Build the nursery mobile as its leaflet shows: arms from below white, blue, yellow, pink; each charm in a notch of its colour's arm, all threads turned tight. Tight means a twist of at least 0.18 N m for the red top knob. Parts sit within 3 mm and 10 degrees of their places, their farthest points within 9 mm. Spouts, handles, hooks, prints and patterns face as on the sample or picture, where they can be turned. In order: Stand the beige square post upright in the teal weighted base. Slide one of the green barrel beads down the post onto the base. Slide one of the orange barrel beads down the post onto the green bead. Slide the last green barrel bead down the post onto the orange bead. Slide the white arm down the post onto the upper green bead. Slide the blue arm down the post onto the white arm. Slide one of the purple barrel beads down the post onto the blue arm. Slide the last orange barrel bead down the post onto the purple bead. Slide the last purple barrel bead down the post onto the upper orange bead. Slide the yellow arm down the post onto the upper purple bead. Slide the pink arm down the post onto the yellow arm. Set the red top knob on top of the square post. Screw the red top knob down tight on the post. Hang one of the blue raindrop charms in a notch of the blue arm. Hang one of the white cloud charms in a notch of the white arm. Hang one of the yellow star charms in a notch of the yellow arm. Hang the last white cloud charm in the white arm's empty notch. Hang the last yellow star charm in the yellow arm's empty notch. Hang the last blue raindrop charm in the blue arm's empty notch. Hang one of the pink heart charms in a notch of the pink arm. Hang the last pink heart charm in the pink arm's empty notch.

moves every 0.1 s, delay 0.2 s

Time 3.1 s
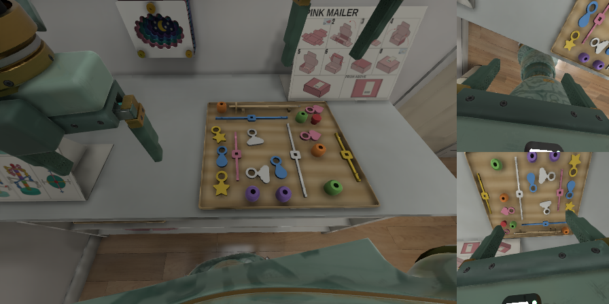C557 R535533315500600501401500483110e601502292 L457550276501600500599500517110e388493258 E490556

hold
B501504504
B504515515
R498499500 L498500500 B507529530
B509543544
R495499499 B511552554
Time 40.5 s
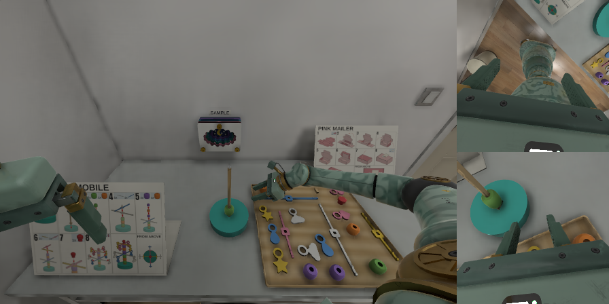C534 R528636369428565523530500595047e607569302 L439559271501600499589500546110e386497223 E473534

R531503528500514500500
R523503521500510500500
R516502514500507500500
R508500507
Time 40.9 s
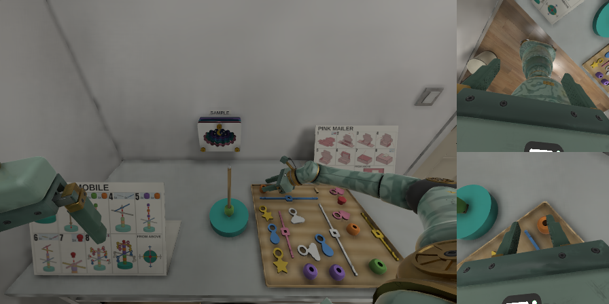C534 R541637380433565536548501588047e607569302 L439559271501600499589500546110e386497223 E473534

R503499502
hold
hold
R495508503
R491517505
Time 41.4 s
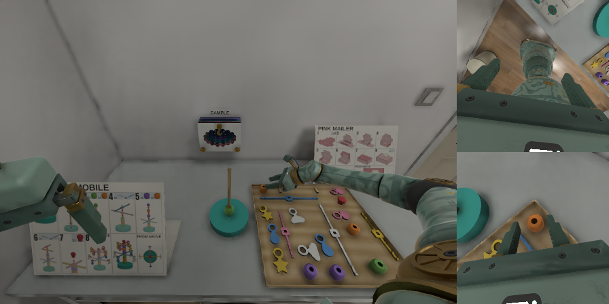C534 R544638383435565539551501586047e607570302 L439559271501600499589500546110e386497223 E473534

R488522506500501500500
R489523506
R493520504
R497515501
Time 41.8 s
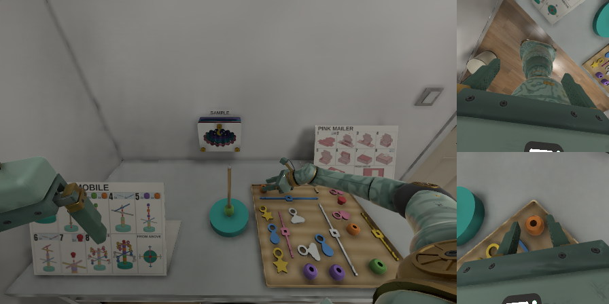C534 R540645385435565539552501585047e601577304 L439559271501600499589500546110e386497222 E473534

hold
R500502500
hold
R500500499500500500460
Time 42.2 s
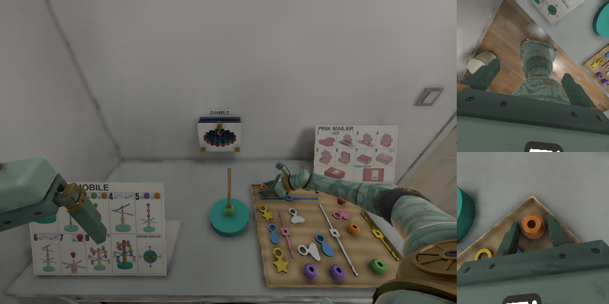C534 R539650386435565539552501585047e599580304 L439559271501600499589500546110e386497223 E473534

R500499499500500500460
R500499500500500500464
hold
hold
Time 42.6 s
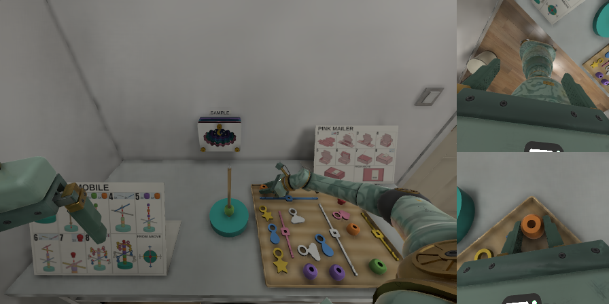C534 R539650386435565539552501585036e599580304 L439559271501600499589500546110e386497223 E473534

hold
R500488499
R499475498500499500500e511480502
R493464494500496500500
R485457489500492500500
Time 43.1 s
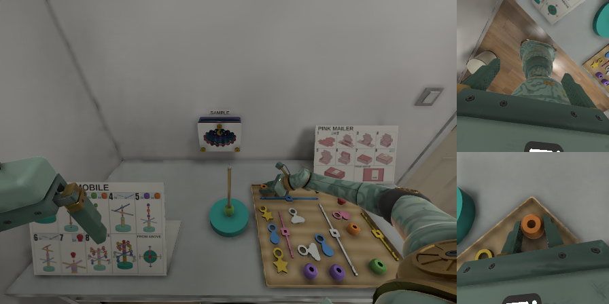C534 R539647386435565539552501585036e601576305 L439559271501600499589500546110e386497222 E473534

R476456483500488500500
R469456479500486500500
R466456478500484500500
R466456479500484501500
